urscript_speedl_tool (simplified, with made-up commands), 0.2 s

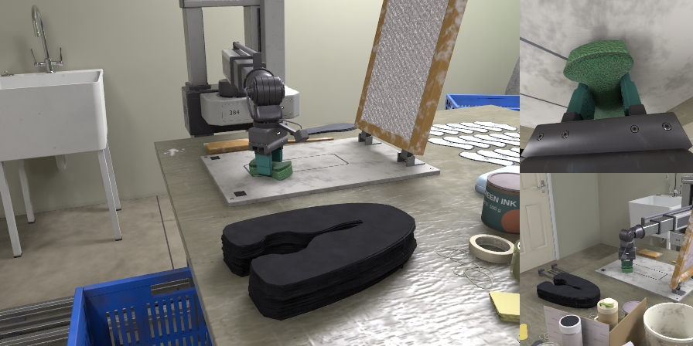R 12 354 1002, 1 100 0, -54 0 -84, 35. Base. Camera 387, -1 35 94, 100 3 0

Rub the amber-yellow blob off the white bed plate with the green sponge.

speedl(in_tool([-0.017, 0.017, -0.004, 0.00, 0.00, 0.00]), a=5)
rq_move(166)
set_base([0.000, 0.000, 0.00])
